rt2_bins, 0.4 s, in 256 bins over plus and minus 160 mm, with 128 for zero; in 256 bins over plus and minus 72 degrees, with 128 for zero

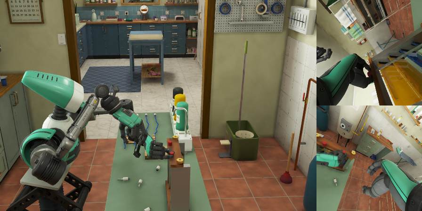R 475 -355 401, 0 0 -100, 99 -15 0, 43, tips 15 18 124, 24 76 125, 7 76 125, -10 40 66, -21 39 60. L 616 -223 269, 98 -17 -9, 17 99 -1, 5, tips 15 -33 124, 16 -62 125, 7 -45 63, -10 -43 56, -22 -42 51. Base. Camera 629 -1471 984, -5 93 -37, 100 5 -1

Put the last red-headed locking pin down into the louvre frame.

0 158 141 115 128 128 151 153 128 126 128 128 128 129 128 127 128 128 128 128 128 128 128 128 128 128 128 128 128 229 128 134 129 127 121 129 128 128 128 128 128 128 128 128 128 128 128 128
